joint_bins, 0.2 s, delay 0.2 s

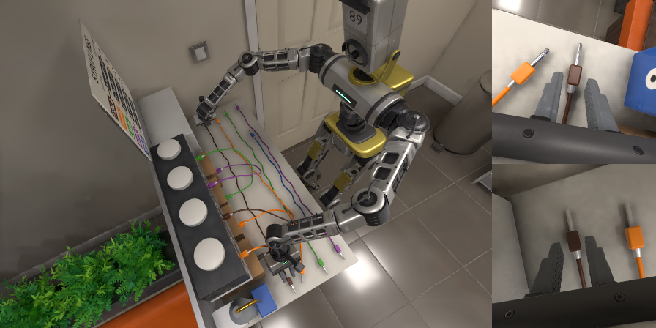R joints 86 42 -112 55 -109 74 -64, 557 -477 888, 4 -50 -86, -100 4 -7, 27. L joints 88 30 -116 55 75 -77 122, 583 376 888, 7 50 -87, 100 -1 7, 27. Torso joints 445. Base. Camera 660 432 1821, -16 -50 -85, -88 47 -12

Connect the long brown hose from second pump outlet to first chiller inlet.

127 128 128 127 128 126 128 62 128 127 122 126 132 132 128 62 128 128 128 128
